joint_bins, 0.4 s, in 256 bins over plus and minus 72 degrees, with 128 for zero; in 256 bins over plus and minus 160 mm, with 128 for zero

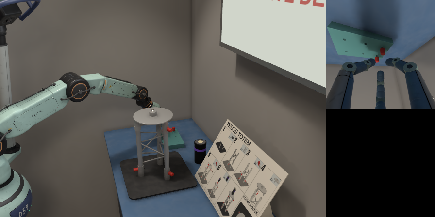R joints -49 60 50 -11 30 -46, 514 615 104, 37 42 -83, -24 91 35, 28, tips 0 -22 146, 19 11 147, -19 11 146. Torso joints 235. Base. Camera 757 -902 858, -14 91 -40, 99 13 -4

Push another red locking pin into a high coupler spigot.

127 133 127 119 118 127 51 128 128 128 128 128 128 128 128 128 128 128 128 128
